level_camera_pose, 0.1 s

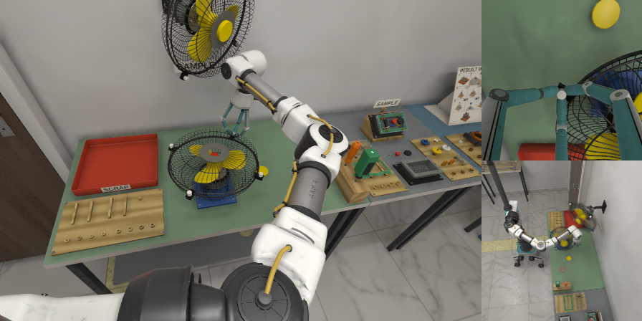R 10 643 767, -15 99 4, -36 -2 -93, 8, tips 0 -11 198, 10 4 198, -8 4 198. Base. Camera 1601, 4 72 69, 100 -6 0
R502661442485599504464498407008t500500500i500500500m500500500 B500500500

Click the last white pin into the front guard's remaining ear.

R503664442486599503464497407004t500514495i481490492m519490493
